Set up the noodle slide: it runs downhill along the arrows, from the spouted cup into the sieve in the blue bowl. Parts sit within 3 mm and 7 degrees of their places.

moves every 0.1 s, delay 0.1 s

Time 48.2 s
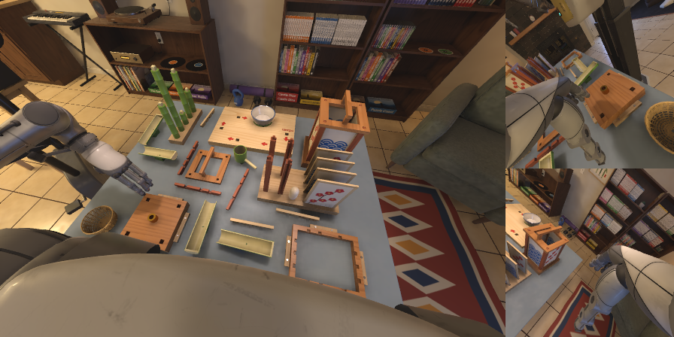C555 R635545315500600500503500600104t509490633i525612635m506613635r489613631e661540218 L404621320499600495407501537104t508512632i525385634m507385634r489385630e355569254 E512555

L460499463499511502500e497482470
L461500463499511501500e496470471
L463501465498510501500e497470475
L466504469499509502500e500483477
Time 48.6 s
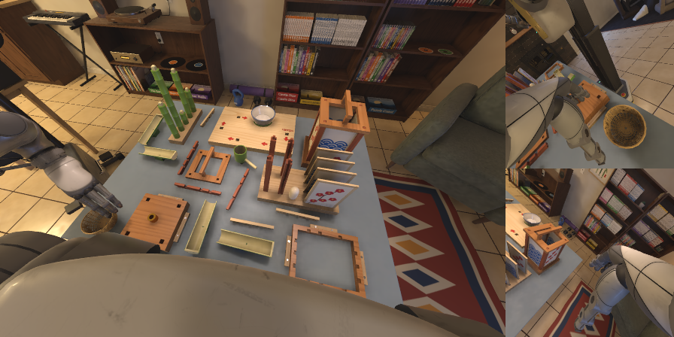C555 R635545315500600500503500600104t509490633i525612635m506613635r489613631e661539218 L385621303497600494415501553104t508512632i525385634m507385634r489385630e354562240 E512555

L477510479499506502500e502499486
L489515490499503501500e501503496
L496511497e500502501
L499504498
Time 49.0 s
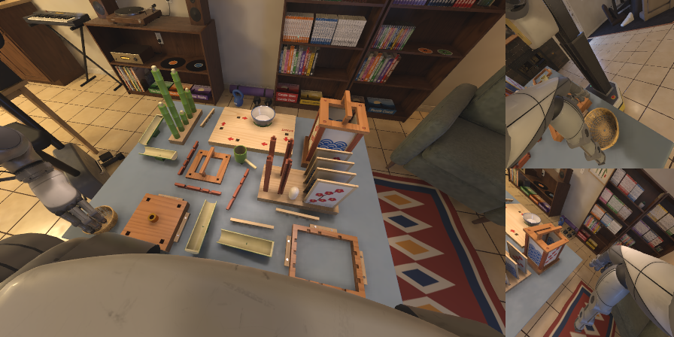C555 R635546316500600500503500600104t509490633i525612635m506613635r489613631e662539219 L377626296496600494419501559104t508512632i525385634m506385634r489385630e354560233 E512555

hold
hold
L500499499
hold
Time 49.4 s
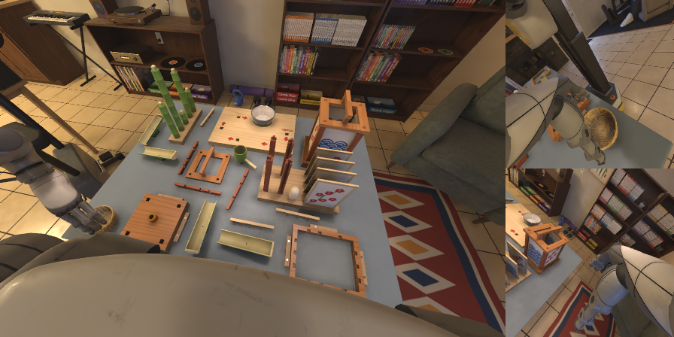C555 R635545315500600500503500600104t509490633i525612635m506613635r489613631e661539218 L377627295496600494419500559104t508512632i525385634m506385634r489385630e354560233 E512555

L501499500
hold
hold
hold
L500508500
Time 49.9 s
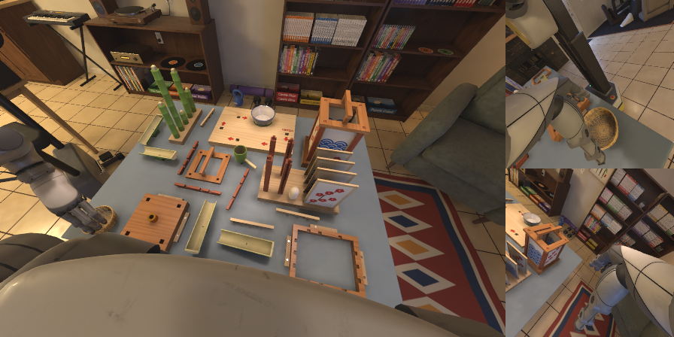C555 R635545315500600500503500600104t509490633i525612635m506613635r489613631e661539218 L377626295495600494419500559104t508512632i525385634m506385634r489385630e354560233 E512555

L500516500
L500519499
L500517499
L500513499
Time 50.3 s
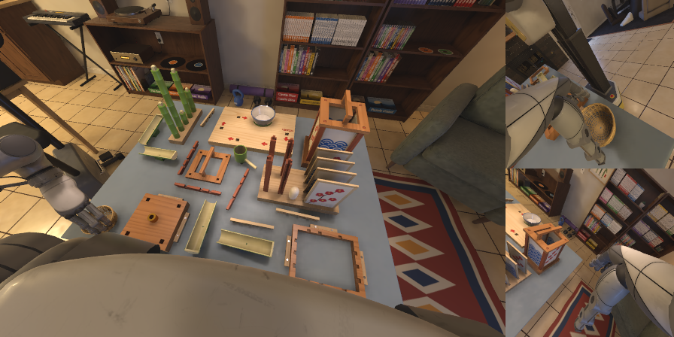C555 R635545315500600500503500600104t509490633i525612635m506613635r489613631e661539218 L377633295496600493419500559104t508512632i525385634m506385634r489385630e355562234 E512555

L500509499
L500504499
hold
hold
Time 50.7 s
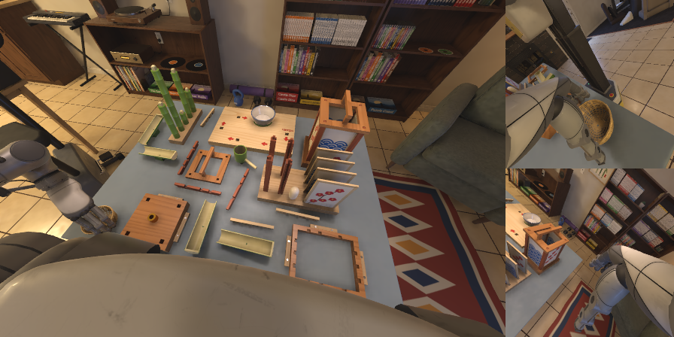C555 R635545315500600500503500600104t509490633i525612635m506613635r489613631e661539218 L377637296495600493419500559104t508512632i525385634m506385634r489385630e355565235 E512555

hold
Lt500498501i500504501m500502501r500500501
Lt501495501i500507501m500505501r500504501
Lt501495501m500505501
Lt501495501i500504500m500505500r500505501
Lt500499500i500505500m500505500r500505500
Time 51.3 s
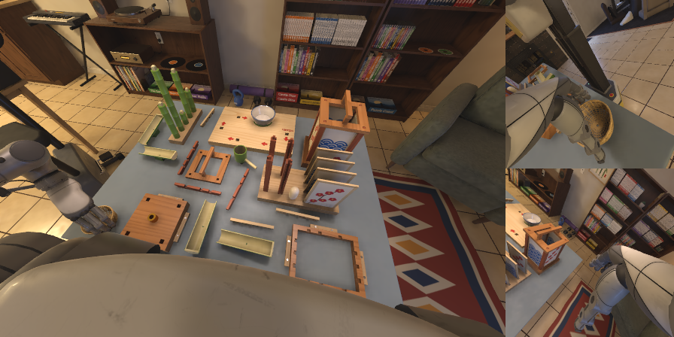C555 R635545315500600500503500600104t509490633i525612635m506613635r489613631e661539218 L377637296495600494419500559102t509509633i525392635m506389635r489388631e355564235 E512555

Lt498517493i500506500m500505500r500506500
Li500506500m500505500r500505500
Li500506500m500505500r500506500
Li500506500m500505500r500506500
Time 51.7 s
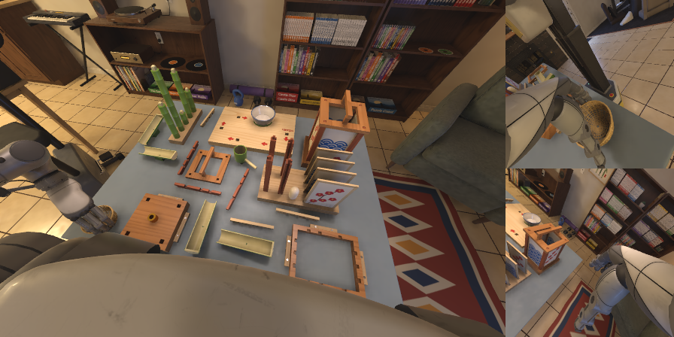C555 R635545315500600500503500600104t509490633i525612635m506613635r489613631e661539218 L377637296495600494419500559104t508520629i525399635m506395635r489394631e355564235 E512555

Lt499506497i500506500m500505500r500505500
Lt499507496i500506500m500505500r500505500
Lt499506497i500506500m500505500r499505500
Li500506500m500505500r499505500
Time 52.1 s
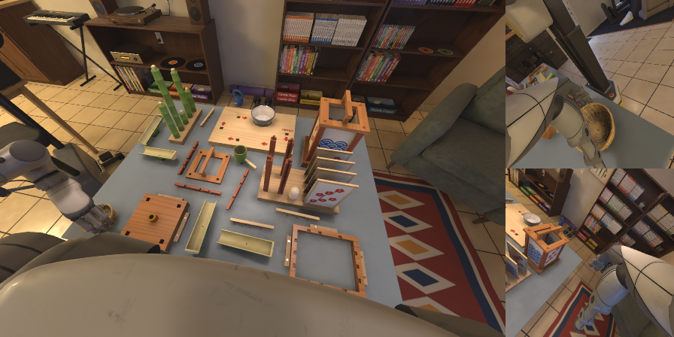C555 R635545315500600500503500600104t509490633i525612635m506613635r489613631e661539218 L377637296495600494419500559104t507528624i525406635m506401635r489401631e355564235 E512555

Li500506500m500505500r500505500
Li500505500m500505500r500505500
Li500505500m500505500r500505500
Li500505500m500505500r500505500
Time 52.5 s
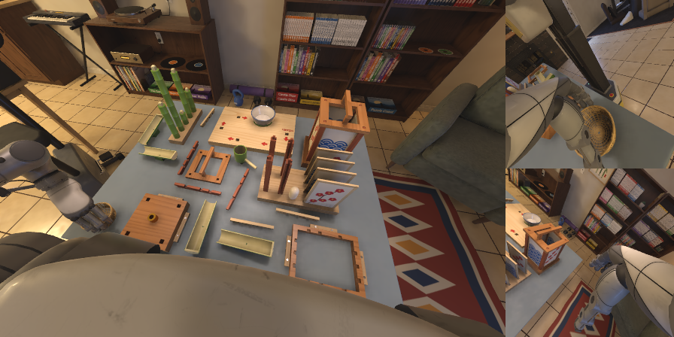C555 R635545315500600500503500600104t509490633i525612635m506613635r489613631e661539218 L377637296495600494419500559104t506531623i525413635m506408635r489408631e355564235 E512555

Li500505500m500505500r500505500
Li500505500m500505500r500505500
Li500505500m500505500r500505500
Li500504500m500505500r500505500
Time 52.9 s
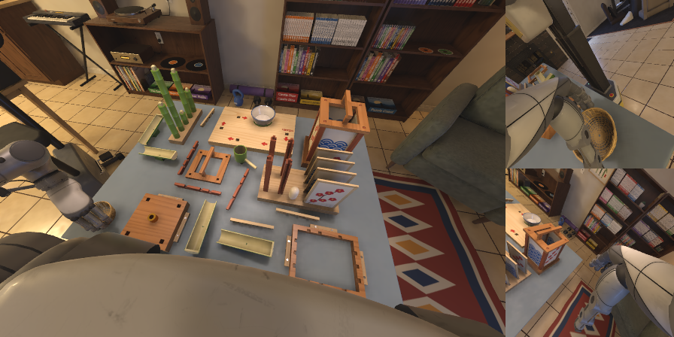C555 R635545315500600500503500600104t509490633i525612635m506613635r489613631e661539218 L377637296495600494419500559099t506531623i525418635m506413635r489413631e355564235 E512555

Li500504500m500505500r500505500
Li500504500m500505500r500505500
Li500504500m500505500r500505500
Li500504500m500505500r500505500
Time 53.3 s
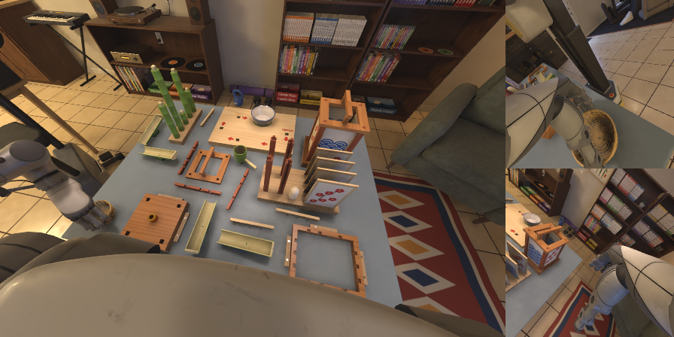C555 R635545315500600500503500600104t509490633i525612635m506613635r489613631e661539218 L377637296495600494419500559092t506531623i525424635m506420635r489420631e355564235 E512555

Li500504500m500505500r500505500
Li500504500m500505500r500505500
Li500504500m500505500r500505500
Li500505500m500505500r500505500
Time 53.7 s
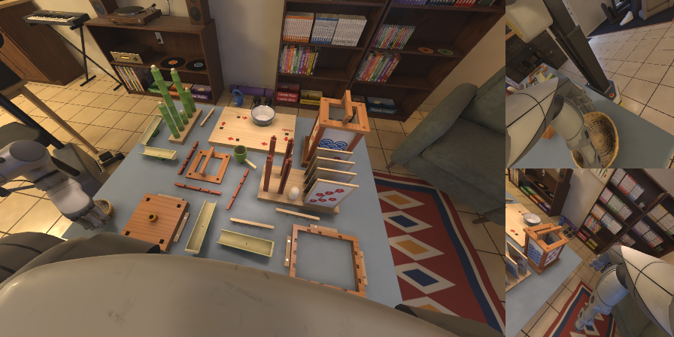C555 R635545315500600500503500600104t509490633i525612635m506613635r489613631e661539218 L377637296495600494419500559087t506531623i525429635m506426635r489426631e355564235 E512555

Li500505500m500505500r500505500
Li500505500m500505500r500505500
Li500505500m500505500r500505500
Li500505500m500505500r500505500
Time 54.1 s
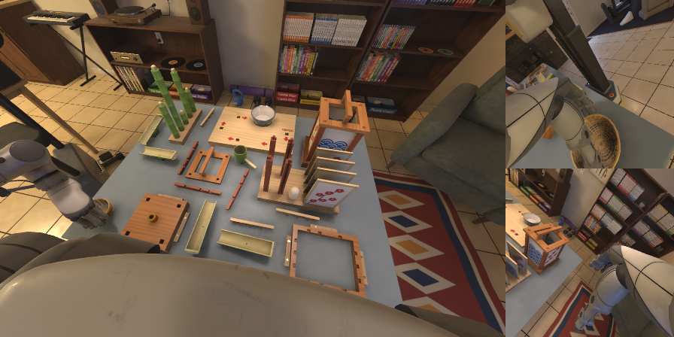C555 R635545315500600500503500600104t509490633i525612635m506613635r489613631e661539218 L377637296495600494419500559081t506531623i525435635m506433635r489433631e355564235 E512555

Li500505500m500505500r500505500
Li500505500m500505500r500505500
Li500505500m500505500r500505500
Li500504500m500505500r500505500
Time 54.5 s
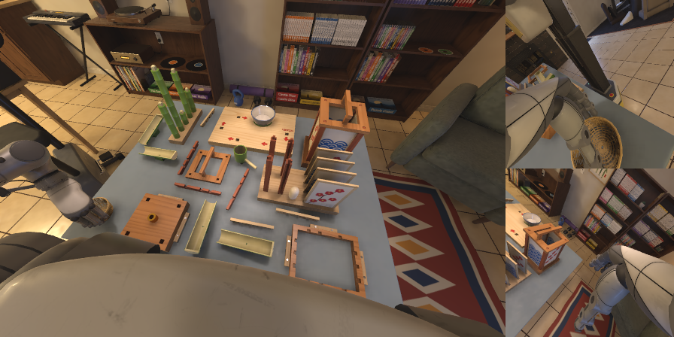C555 R635545315500600500503500600104t509490633i525612635m506613635r489613631e661539218 L377637296495600494419500559075t506531623i525441636m506439636r489439631e355564235 E512555

Lt500499501i500501500m500501500r500504500
Lt500494503i499503499m500501499
Lt500498501i500501500m500502500
Lt501495502m500503500
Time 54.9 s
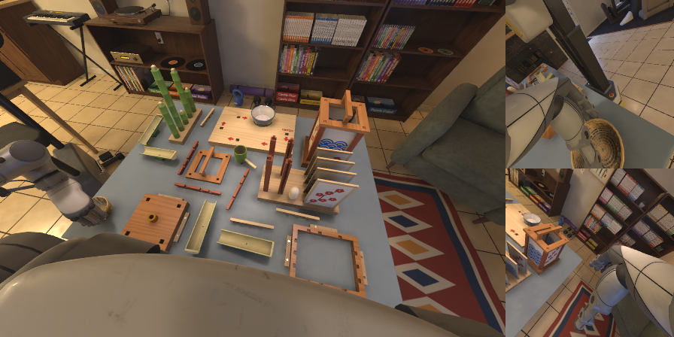C555 R635545315500600500503500600104t509490633i525612635m506613635r489613631e661539218 L377637296495600494419500559070t506529624i525445635m506442635r489444631e355564235 E512555

hold
hold
hold
Lt500501500
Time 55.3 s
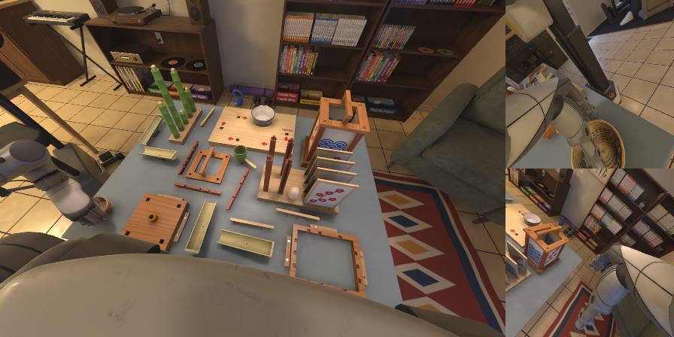C555 R635545315500600500503500600104t509490633i525612635m506613635r489613631e661539218 L377637296495600494419500559063t507525626i525446636m506445635r489444631e355564235 E512555

hold
Lt499502499i500502499m500501499
Lt499505498i500500499m501500500
Lt500499500i500499500
hold
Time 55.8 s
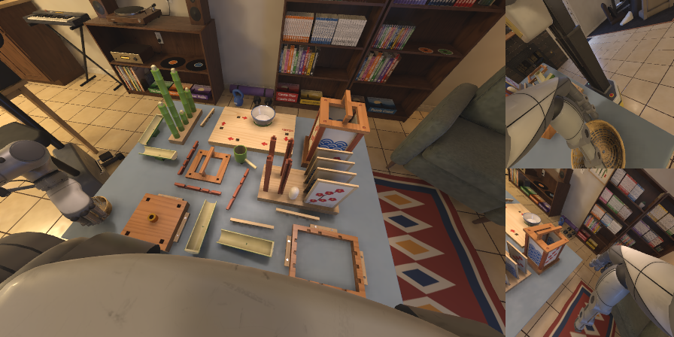C555 R635545315500600500503500600104t509490633i525612635m506613635r489613631e661539218 L377637296495600494419500559066t507528625i525447635m507445635r489444631e355564235 E512555

hold
Lm499500500
hold
Lt500501500
Lt499503498i500502499m500501499
Lt499499501i499505499m500503499
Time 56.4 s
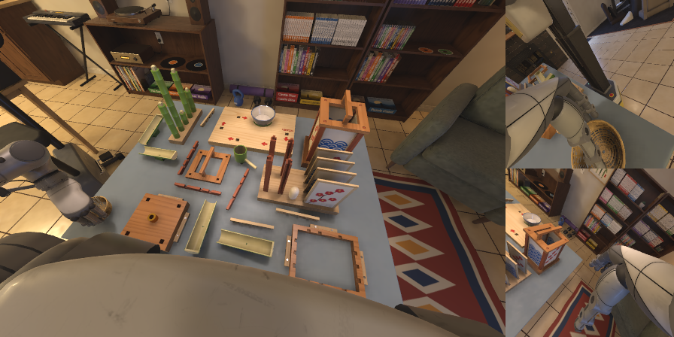C555 R635545315500600500503500600104t509490633i525612635m506613635r489613631e661539218 L377637296495600494419500559064t507525626i525445635m506445635r489444631e355564235 E512555

Lt499495503i499506498m500503499
Lt499494503
Lt499495502i499503498
Lt499505497i502492503m500497501
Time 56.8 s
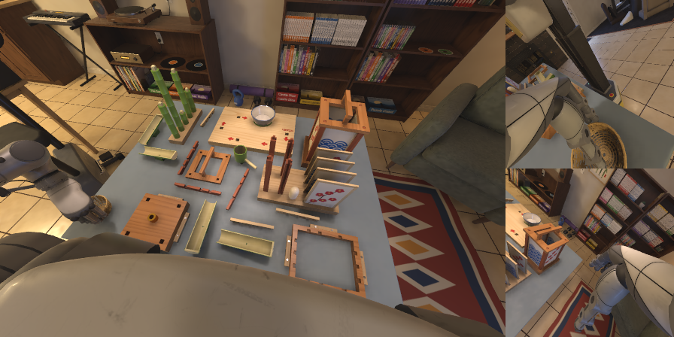C555 R635545315500600500503500600104t509490633i525612635m506613635r489613631e661539218 L377637296495600494419500559054t507522628i523455632m506448634r489444631e355564235 E512555

Lt500503497
Lt500502498i502491503
Lt500497500
Lt501495502
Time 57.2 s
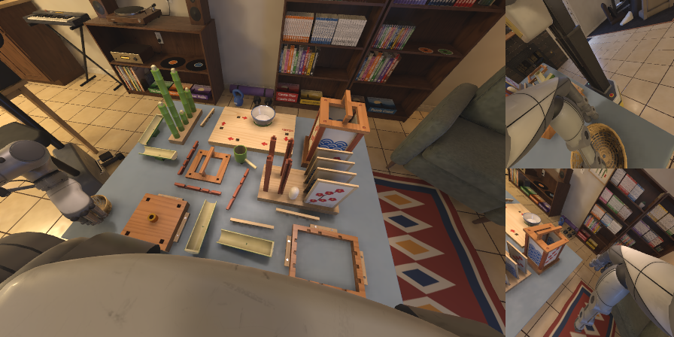C555 R635545315500600500503500600104t509490633i525612635m506613635r489613631e661539218 L377637296495600494419500559060t507523626i524448635m506445635r489444631e355564235 E512555

hold
Lt501495502
Lt501495503
hold
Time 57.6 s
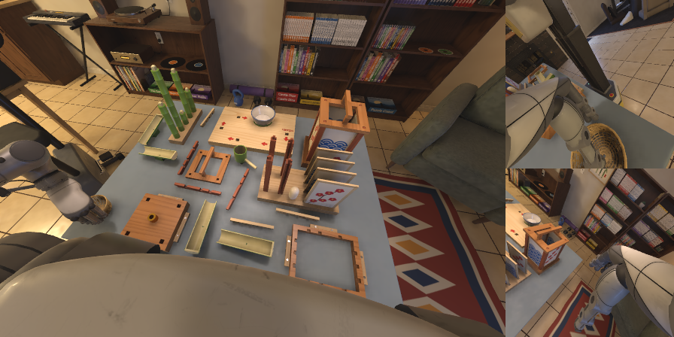C555 R635545315500600500503500600104t509490633i525612635m506613635r489613631e661539218 L377637296495600494419500559054t508517629i524450634m506445635r489444631e355564235 E512555

Lt500496502
Lt500496502
Lt500496502
Lt500496502
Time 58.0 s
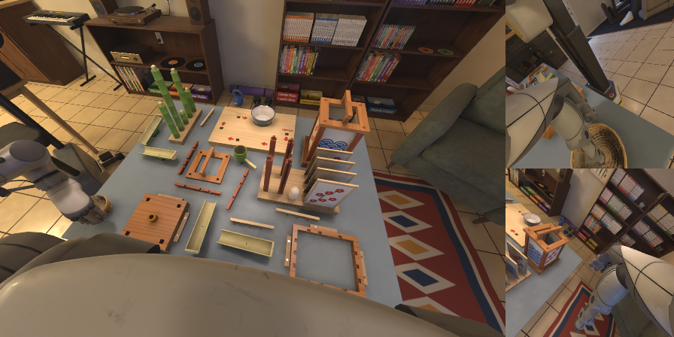C555 R635545315500600500503500600104t509490633i525612635m506613635r489613631e661539218 L377637296495600494419500559049t509512632i524450634m506445635r489444631e355564235 E512555

Lt501496501
Lt501495501
Lt501494500
Lt501494500
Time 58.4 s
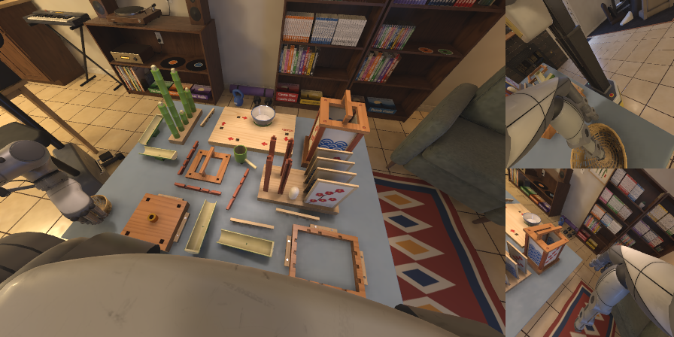C555 R635545315500600500503500600104t509490633i525612635m506613635r489613631e661539218 L377637296495600494419500559043t509506634i524450634m506445635r489444631e355564235 E512555

Lt501495500
Lt501494500
Lt501494500
Lt501494500
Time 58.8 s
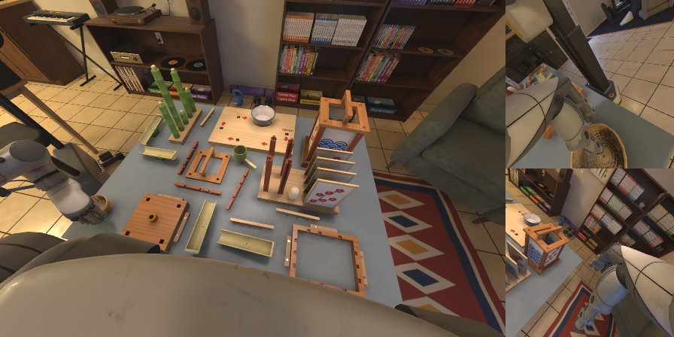C555 R635545315500600500503500600104t509490633i525612635m506613635r489613631e661539218 L377637296495600494419500559035t511499634i524450634m506445635r489444631e355564235 E512555

Lt501493500
Lt501491500
Lt502490500
Lt502489500
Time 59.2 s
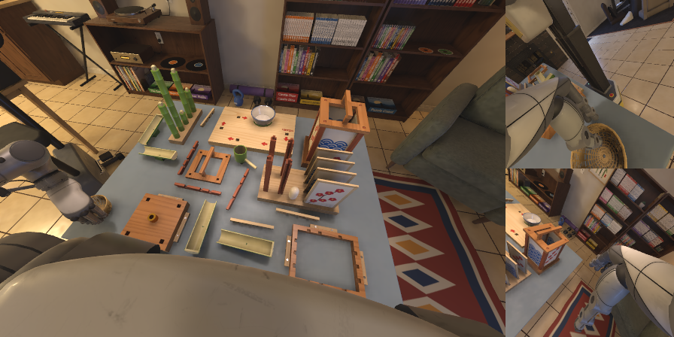C555 R635545315500600500503500600104t509490633i525612635m506613635r489613631e661539218 L377637296495600494419500559027t512491634i524450634m506445635r489444631e355564235 E512555

Lt502489500
Lt502489500
Lt502489500
Lt501491500
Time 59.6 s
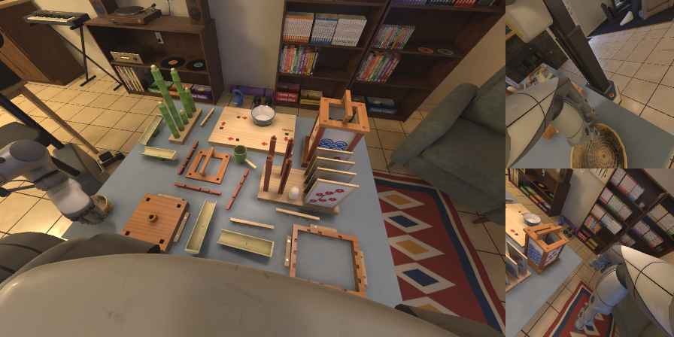C555 R635545315500600500503500600104t509490633i525612635m506613635r489613631e661539218 L377637296495600494419500559014t514478634i524450634m506445635r489444631e355564235 E512555

Lt501492500
Lt501493500
Lt501494500
Lt501494500
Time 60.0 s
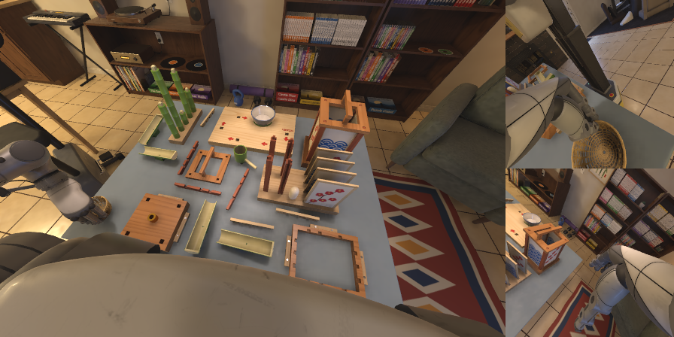C555 R635545315500600500503500600104t509490633i525612635m506613635r489613631e661539218 L377637296495600494419500559003t516466634i524450634m506445635r489444631e355564235 E512555

Lt500500501
Lt498510502i502489503m501487503r500488503
Lt495530501i505460505m501467504r500462504
Lt494540498i503444501m500448500r500449500
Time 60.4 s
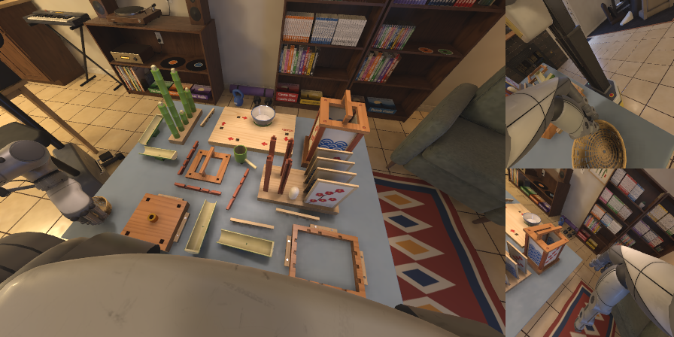C555 R635545315500600500503500600104t509490633i525612635m506613635r489613631e661539218 L377637296495600494419500559012t515470636i525445636m507438637r489438633e355564235 E512555

Lt495534497i500450497m499460498
Lt497522496i497472495r500480497
Li498485496m500488497r500488497
hold
